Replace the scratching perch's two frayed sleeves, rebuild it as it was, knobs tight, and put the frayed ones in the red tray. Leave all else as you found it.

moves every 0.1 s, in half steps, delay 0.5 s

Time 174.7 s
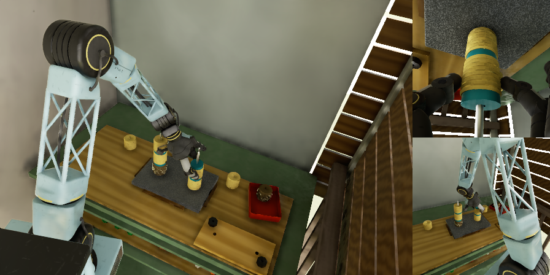C540 R516732476553585498505500600057t500458676i530599675m500538678r470608670e438585415

R556446515500510500500i500505496r500503497
R576454520500514500500i500505496r500501499
R592472525499516498500
R601488527499516498500t500499500
R602510525500514500500i500502498e556538553
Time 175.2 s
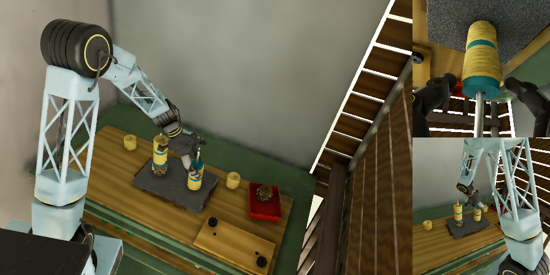C540 R519724476553585497506500600071t500452676i530619662m500546678r470622659e439582410

R599528525502514499500e559544558
R587548522502514499500
R569562521500514497500
R548572514500510497500
R530572507502508499500
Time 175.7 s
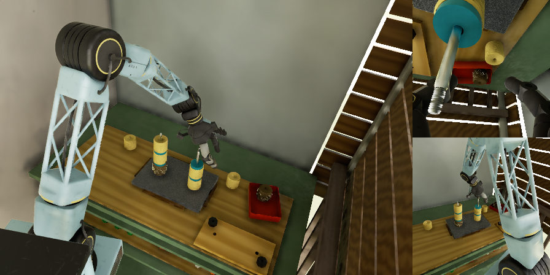C540 R540716482552585490519501598071t500452676i530623659m500546679r470625657e449588418

R514558502
R506540501502502499500
R500520500
hold
hold
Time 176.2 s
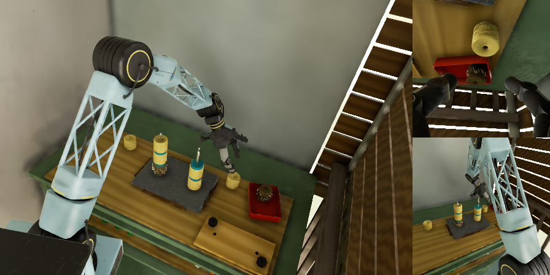C540 R558730486550585484530501595071t500452676i530623659m500546679r470624657e461601433

hold
R498514501
R501532502
R501554502
R500564500
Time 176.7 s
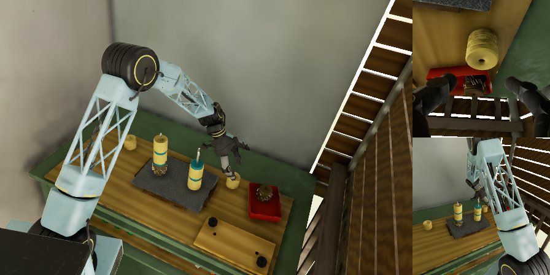C540 R559738486550585483532500595071t500452676i530623659m500546679r470624657e461604437

R500558500
R500544500
R500524500
hold
hold
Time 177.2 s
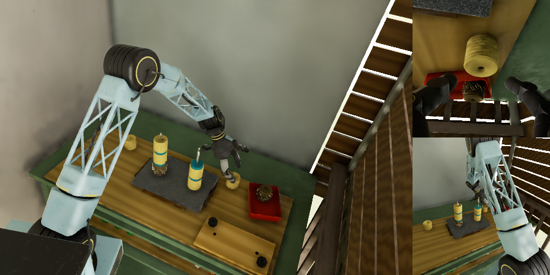C540 R560745487550585483532500595071t500452676i530623659m500546679r470624657e463609441

Rt500502500i500502498m500498500
Rt500505500m500494500
Rt500509500m500491499
Rt500511500m500489499
Rt500512500m500489500
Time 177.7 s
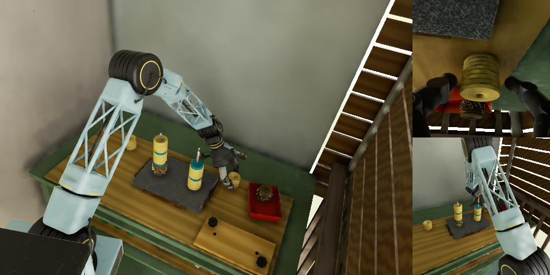C540 R560753487550585483532500595071t500452676i530623659m500546679r470624657e463612445

Rt500504500m500498500
Rt500504499i500501499m500493498r500497502
Rt500509497i500498502m500483495r500493506
R500498500t500513496i500494505m500477493r500493506
R500488500i500492506m500479494r500492506
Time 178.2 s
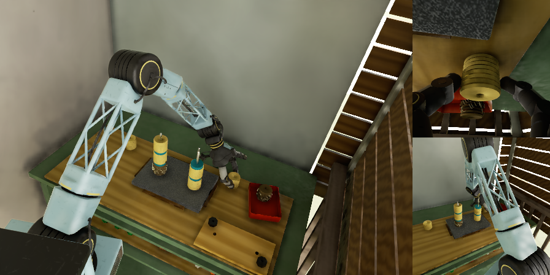C540 R560753487550585483532500595052t500461676i530622660m500537678r470624657e463612445

R498476501t500515496i500491506m500477494r500492506
R497456500t500515497i500494505r500492506
R496436498500498500500i500498501r500492505
R490416497500494500500r500492505
R484402495500490500500i500498501r500492505
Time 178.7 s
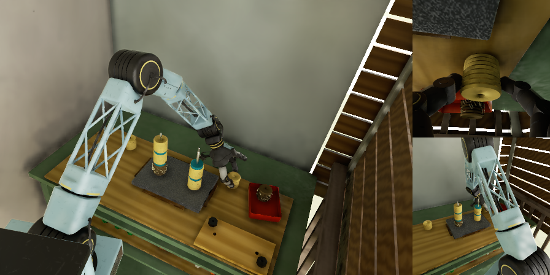C540 R560752487550585483532500595050t500462675i530616665m500535677r470617663e463612444

R475396494500490500500i500495503r500492505
R471396492500490500500
R462400489498488501500
R456402488498488501500i500497502
R448404484498490501500
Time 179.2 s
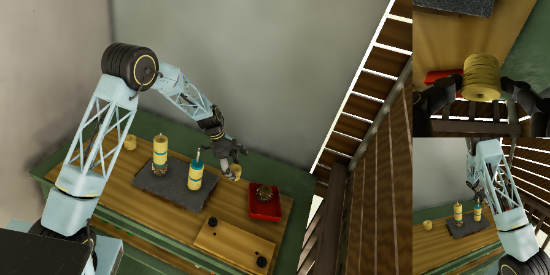C540 R558735486551585486528500596050t500462676i530608670m500535677r470605671e459601434

R441410485500490500500
R432416484500488500500i500500499
R427422480498490501500
R421430479498490501500i500500499
R419440479498490501500i500496502
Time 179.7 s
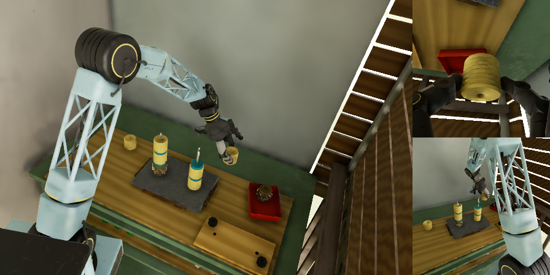C540 R548710484552585491518500598050t500462676i530602674m500535677r470599675e450587416

R419456479500492500500i500494503
R427470483500494500500
R445492487
R463508491
R482522496
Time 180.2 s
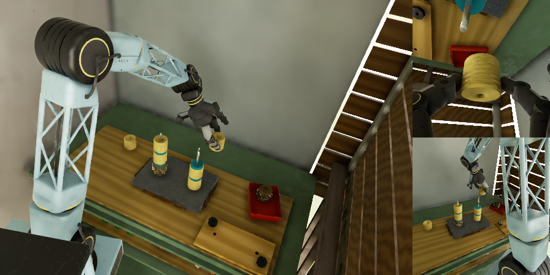C540 R529691479553585496508500600050t500462676i530601673m500535677r470599675e439576394

R494524499498500501500
R500518500
hold
hold
hold
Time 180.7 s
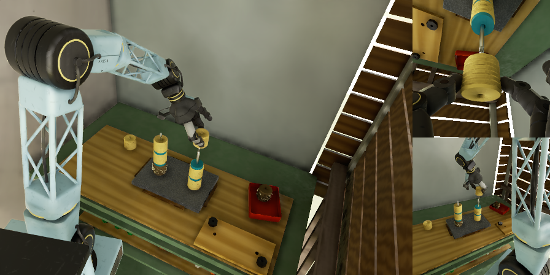C540 R516689476553585498505499600050t500462676i530596676m500535677r470599675e435574386

R502502499
R502506499
R502508499
R503510500
R502510499
R500512500
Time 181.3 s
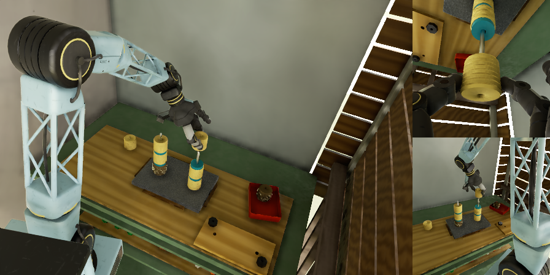C540 R516691476553585498505500600050t500462676i530596676m500535677r470599675e435574387

R500512500
R500512500
R500510500
R500510500
R500510500
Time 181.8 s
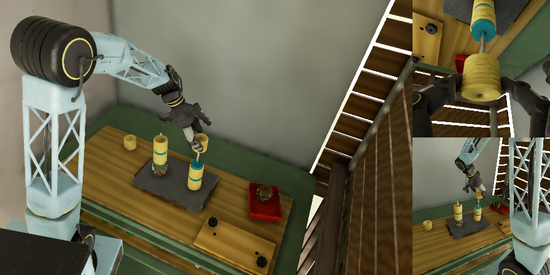C540 R516694476553585498505500600050t500462676i530596676m500535677r470599675e436575389

R500510500
R500508500
hold
hold
hold
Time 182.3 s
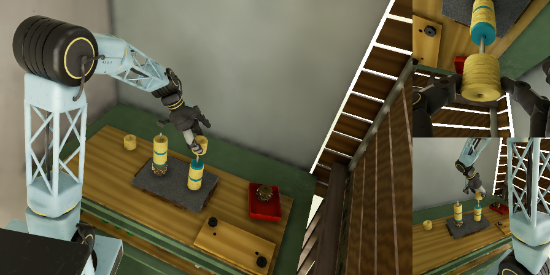C540 R516697476553585498505500600050t500462676i530596676m500535677r470599675e436575391

R500510500
R500524500
R500542500
R499554498
R499556498
R500546500
